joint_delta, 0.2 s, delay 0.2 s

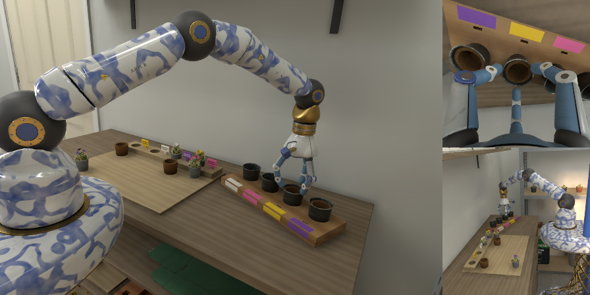R joints 28 56 -11 62 9 63 -91, 561 -334 86, -1 -1 -100, 61 79 -1, 56, tips 0 -35 147, 32 18 147, -32 19 147. Torso joints 595. Base. Camera -167 -523 435, 81 49 -33, 53 -84 5

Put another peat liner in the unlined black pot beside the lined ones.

R492479499518498503506503t500496500i502501500m498501500 B500500500
